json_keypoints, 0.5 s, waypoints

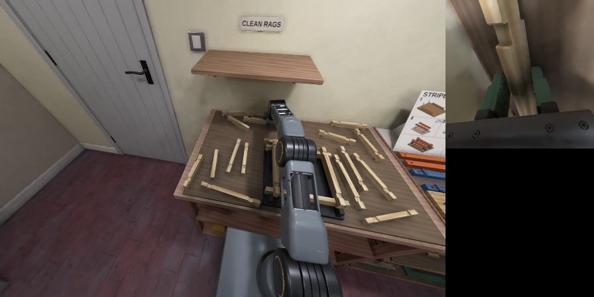R 784 44 837, 52 -4 -86, -85 6 -52, 32. Base. Camera 18 182 1398, 66 13 -74, 20 -98 0
{"arm": {"points": [722.5, 47.8, 939.3, 806.6, 42.0, 850.1, 762.2, 45.1, 823.2]}, "base": [0.0, 0.0, 0.000]}

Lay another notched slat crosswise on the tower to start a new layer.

{"arm": {"points": [721.8, 47.7, 939.6, 792.6, 42.8, 842.3, 775.6, 44.0, 831.9]}}
